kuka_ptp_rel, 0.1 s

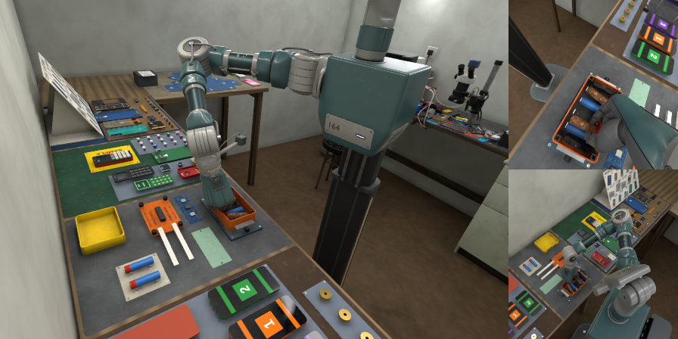R joints 92 65 -121 122 -91 61 163, 322 -214 35, -32 -42 -85, 16 86 -49, 4, tips 15 34 124, 15 62 125, 6 44 66, -10 41 60, -21 40 53. Torso joints 744. Base. Camera 792 325 591, -64 -57 -52, -70 71 8

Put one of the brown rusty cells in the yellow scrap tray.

PTP_REL {A1 0.43, A2 0.22, A3 0.31, A4 0.34, A5 0.39, A6 0.57, A7 0.05}
GRIP(0.0)
SET_middle({middle_x 0.0, middle_y 0.0, middle_z -1.5})
SET_little({little_x -0.1, little_y 0.4, little_z -1.1})
